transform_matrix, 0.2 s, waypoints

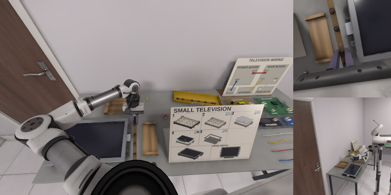R 593 -39 74, -33 6 -94, 20 98 -1, 17. Base. Camera 248 -20 630, 68 -18 -72, -25 -97 0
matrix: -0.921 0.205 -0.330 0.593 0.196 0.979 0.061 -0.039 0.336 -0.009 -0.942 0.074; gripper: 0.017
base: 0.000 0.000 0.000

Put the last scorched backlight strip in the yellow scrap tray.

matrix: -0.922 0.197 -0.333 0.603 0.187 0.980 0.059 -0.041 0.338 -0.008 -0.941 0.074; gripper: 0.000
base: 0.000 0.000 0.001
